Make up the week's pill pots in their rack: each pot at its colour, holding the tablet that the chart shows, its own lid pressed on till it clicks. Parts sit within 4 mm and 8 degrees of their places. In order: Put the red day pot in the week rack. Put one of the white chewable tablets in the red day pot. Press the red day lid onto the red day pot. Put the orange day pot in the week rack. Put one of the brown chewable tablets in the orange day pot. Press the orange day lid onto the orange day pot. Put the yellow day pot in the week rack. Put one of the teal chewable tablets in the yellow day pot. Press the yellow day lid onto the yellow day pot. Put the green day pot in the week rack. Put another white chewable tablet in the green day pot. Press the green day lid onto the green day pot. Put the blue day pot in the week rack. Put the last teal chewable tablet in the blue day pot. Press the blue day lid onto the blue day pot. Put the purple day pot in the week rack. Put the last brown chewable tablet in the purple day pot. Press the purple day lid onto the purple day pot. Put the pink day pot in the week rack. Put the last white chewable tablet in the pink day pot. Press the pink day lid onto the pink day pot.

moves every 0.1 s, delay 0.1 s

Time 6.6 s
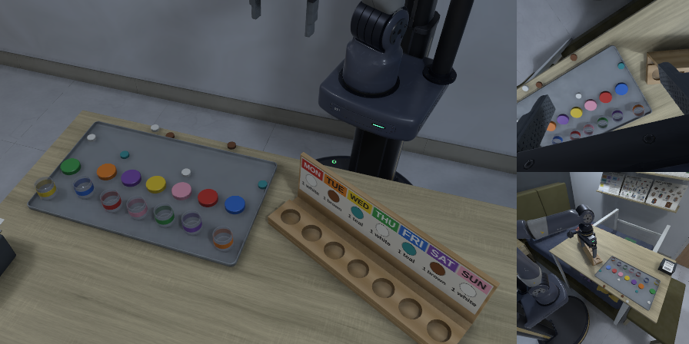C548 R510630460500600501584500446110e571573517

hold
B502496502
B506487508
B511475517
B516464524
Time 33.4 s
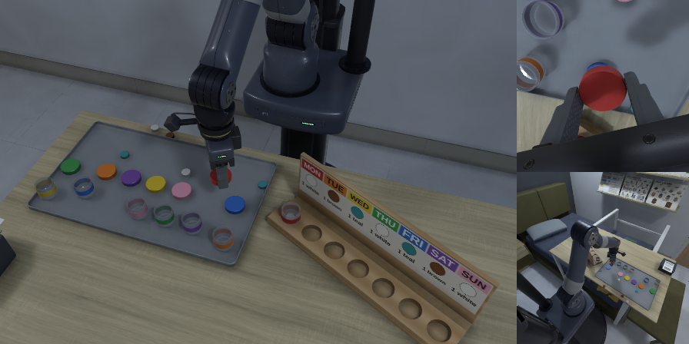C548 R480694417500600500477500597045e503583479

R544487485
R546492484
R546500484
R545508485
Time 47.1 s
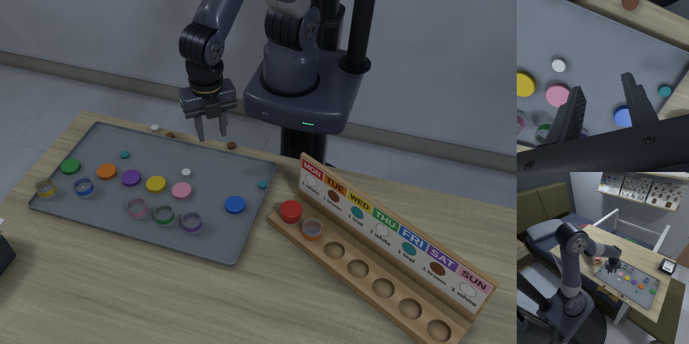C548 R469691448500600500596500528040e505576500

R476503524501519500500
R476504524501518500500
R476506524500518500500
R476507523500518501500
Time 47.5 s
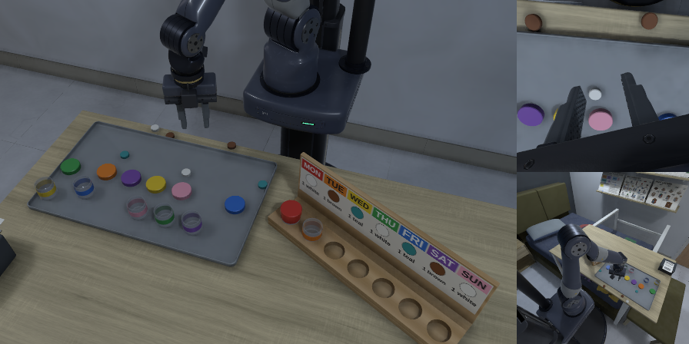C548 R459693457500600500600500504040e502576501

R476508523501518501500
R476510523500517500500
R476516523500512500500
R477521523501506501500
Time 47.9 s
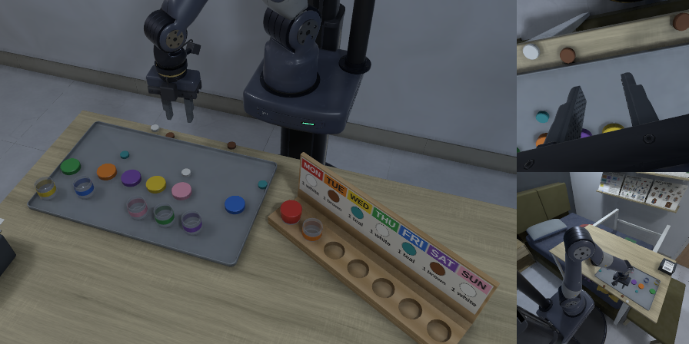C548 R449697467500600500597500477040e496577502

R484522516501502501500
R492519508
R497511503
R499504501500500500500
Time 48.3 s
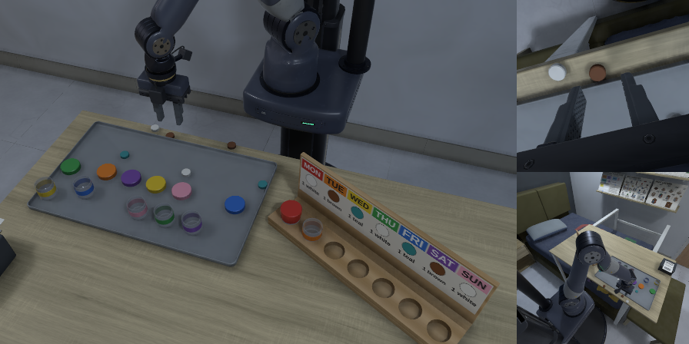C548 R442706474500600500596500472040e487580500

hold
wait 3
R501499500
hold
R501500500
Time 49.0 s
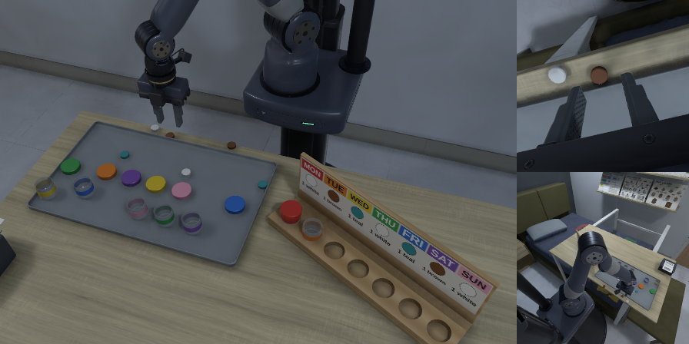C548 R442707474500600500596500472040e486581500

hold
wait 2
R497502501
R495505502
R496511501
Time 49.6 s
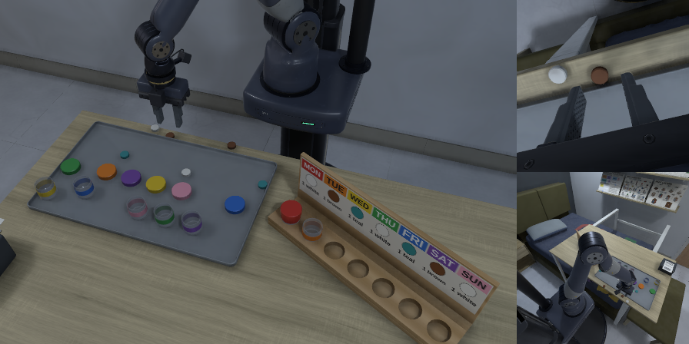C548 R441708474500600500596500472040e486581500

R499517501
R500519500
R500518500
R500513500
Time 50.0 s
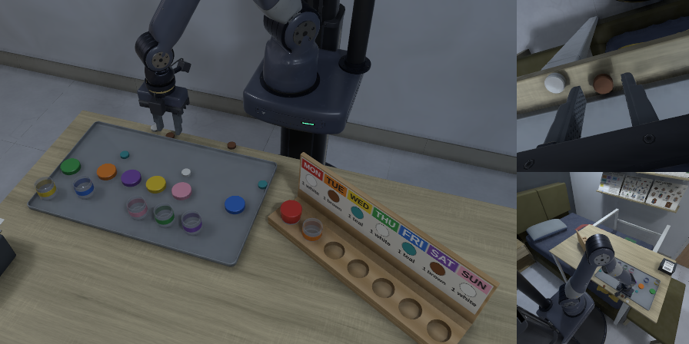C548 R440716474500600500596500472040e479585496

R500508501500500500478
R501504501
R500502500
hold
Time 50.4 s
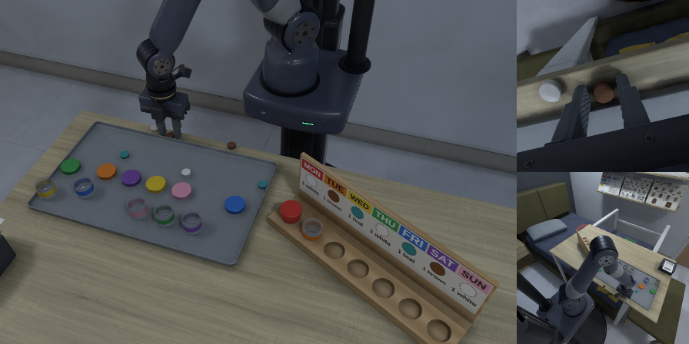C548 R440718475500600500596500472026e477586495

hold
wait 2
R501490501
R501480501
R500477500
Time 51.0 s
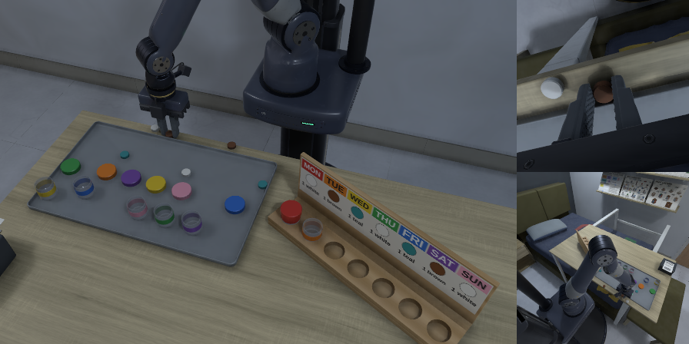C548 R440714475500600500596500472021e480584497

R500479500
R500486500
hold
hold
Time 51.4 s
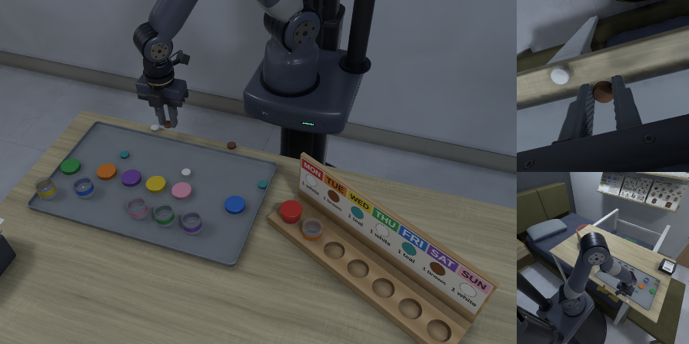C548 R440708475500600500596500472021e484581499

hold
hold
R504489497500496500500
R509478492499491500500
R514476487499487501500
